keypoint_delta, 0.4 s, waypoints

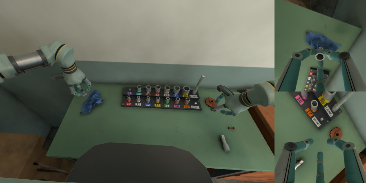R 409 537 336, -11 93 35, 94 -1 33, 43, tips 0 -30 147, 26 15 147, -26 15 146. L -300 518 429, 0 100 0, -69 0 73, 19, tips 0 17 145, 15 -9 146, -16 -9 145. Base. Camera 645, 0 77 63, 100 0 0

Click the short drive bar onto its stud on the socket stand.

R531530445481501423495525386t500500500i500500500m499500500 L500500501510500489489500511t498478487i474515482m529519477 B500500500
